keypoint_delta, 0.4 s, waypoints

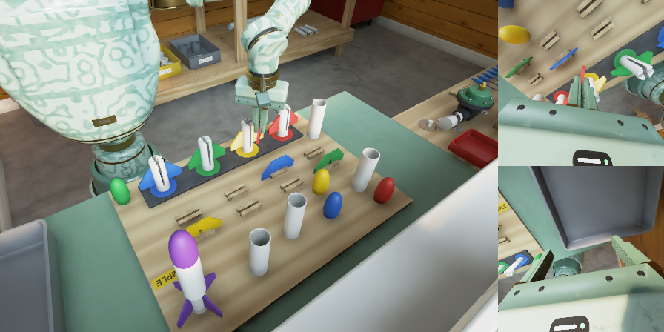R -475 371 253, 0 100 0, -90 0 -43, 110. L 31 458 582, 0 100 0, -97 0 24, 3. Base. Camera 620, 1 71 70, 100 -1 0

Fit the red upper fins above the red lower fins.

R500500500500500500500500500 L557480569503501491494501512 B500500500
